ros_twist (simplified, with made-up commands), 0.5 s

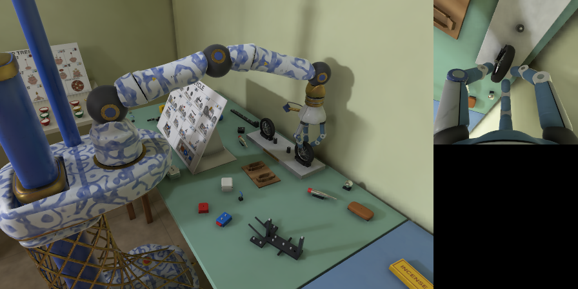R 675 -190 108, 0 -1 -100, 100 1 0, 30, tips 0 -32 147, 15 9 146, -16 9 147. Base. Camera -29 -804 674, 40 74 -54, 87 -49 -3

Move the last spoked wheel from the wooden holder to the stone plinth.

twist: {linear: {x: -0.131, y: -0.077, z: 0.032}, angular: {x: 0.00, y: 0.02, z: 0.14}}
gripper: {position: 0.023}
thumb: {thumb_x: 0.000, thumb_y: 0.013, thumb_z: -0.001}
index: {index_x: -0.004, index_y: -0.002, index_z: -0.003}
middle: {middle_x: 0.004, middle_y: -0.003, middle_z: -0.002}
cmd_vel: {linear: {x: 0.000, y: 0.000}, angular: {z: 0.000}}
